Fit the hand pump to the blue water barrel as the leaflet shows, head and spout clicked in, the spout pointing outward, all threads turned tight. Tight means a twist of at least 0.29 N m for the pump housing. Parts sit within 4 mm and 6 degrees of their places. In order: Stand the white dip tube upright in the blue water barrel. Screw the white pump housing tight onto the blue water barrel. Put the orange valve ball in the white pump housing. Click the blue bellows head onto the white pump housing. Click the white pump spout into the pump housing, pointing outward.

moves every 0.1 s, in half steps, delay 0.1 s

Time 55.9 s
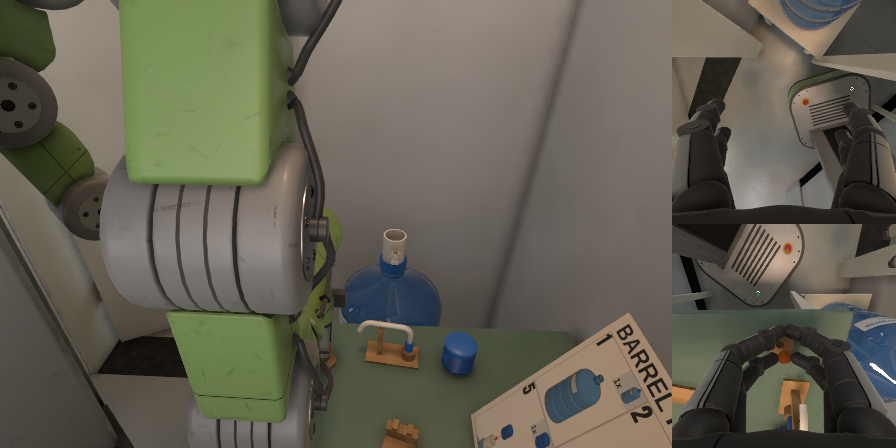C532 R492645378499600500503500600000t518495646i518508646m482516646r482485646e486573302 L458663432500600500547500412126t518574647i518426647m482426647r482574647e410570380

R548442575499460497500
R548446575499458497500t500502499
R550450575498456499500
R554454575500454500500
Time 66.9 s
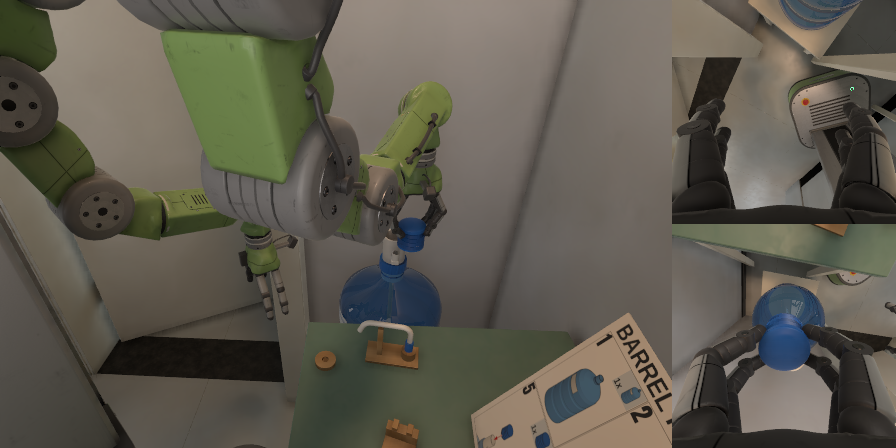C532 R540612432500600500401500484038t519474645i518528646m482528646r482473646e507555364 L458663432500600500547500412126t518574647i518426647m482426647r482574647e409570380

R474492584502484501500
R479496565502486501500
R487498540
R493498519503496499500
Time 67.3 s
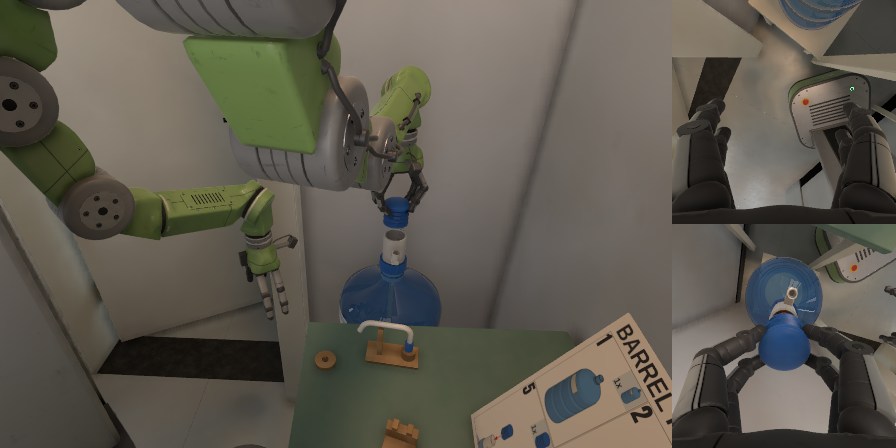C532 R535611447500600499403500474038t519474645i518528646m482528646r482473646e508548375 L458663432500600500547500412126t518574647i518426647m482426647r482574647e409570380

hold
hold
R501498496502500501500
hold
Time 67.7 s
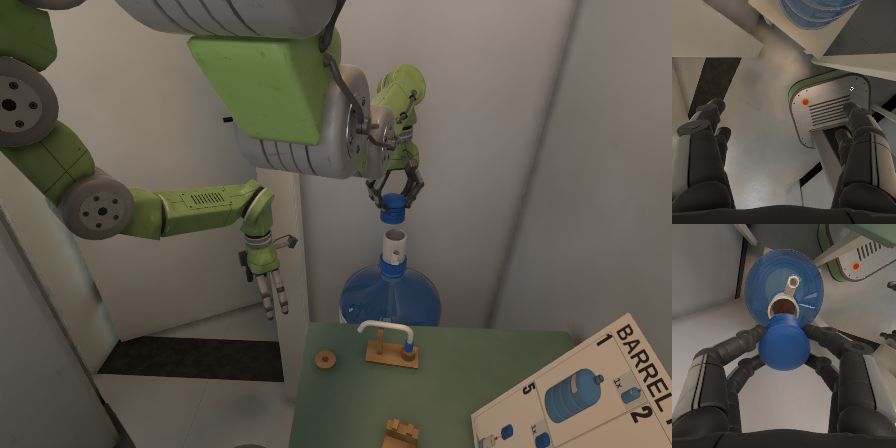C532 R534611450500600500404500472038t519474645i518528646m482528646r482473646e508546377 L458663432500600500547500412126t518574647i518426647m482426647r482574647e409570380

hold
R504510484
R506522472501500503500
R507528471
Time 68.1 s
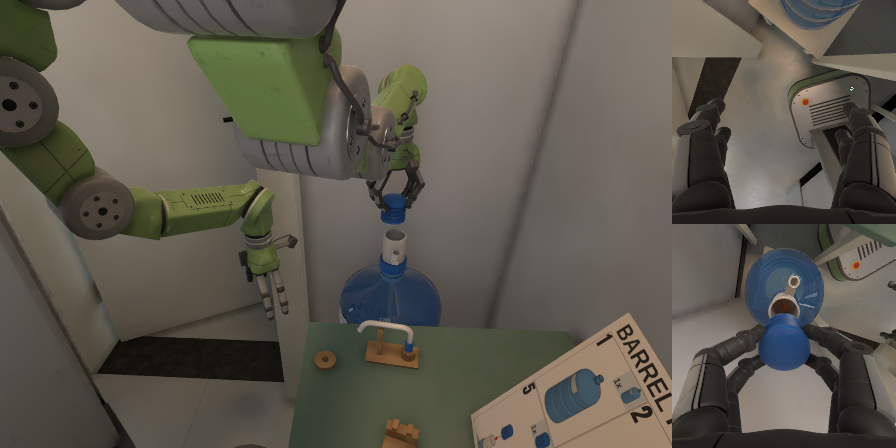C532 R535613448500600500404500472038t519474645i518528646m482528646r482473646e508549374 L458663432500600500547500412126t518574647i518426647m482426647r482574647e409570380

R506526479
R503526486502500501500
R500524494
R501520498t499531486i501455476m501455476r501544477
